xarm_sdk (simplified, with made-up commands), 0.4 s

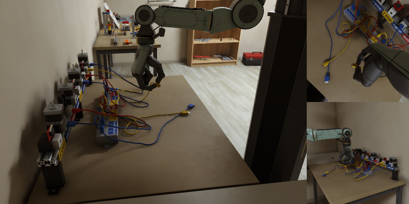R 405 -205 82, -53 17 -83, 83 -7 -55, 0, tips 22 43 128, 28 69 132, 8 54 76, -14 52 68. Base. Camera 834 571 434, -42 -80 -43, -88 47 -1
arm.set_servo_cartesian([405.4, -204.5, 82.2, -146.5, -6.0, 81.1])
arm.set_gripper_position(0)
arm.move_thumb(21.6, 43.1, 128.1)
arm.move_index(27.8, 68.7, 131.5)
arm.move_middle(8.2, 53.8, 75.8)
arm.move_ring(-14.2, 52.1, 67.7)
base.move(0.0, 0.0, 0.0)

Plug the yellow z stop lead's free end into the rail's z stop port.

arm.set_servo_cartesian([454.2, -208.6, 98.6, -143.7, 7.4, 56.0])
arm.move_thumb(24.8, 58.3, 120.5)
arm.move_index(27.4, 52.9, 122.0)
arm.move_middle(8.2, 53.5, 76.1)
arm.move_ring(-14.2, 51.4, 67.5)
base.move(-0.1, 0.0, 0.0)
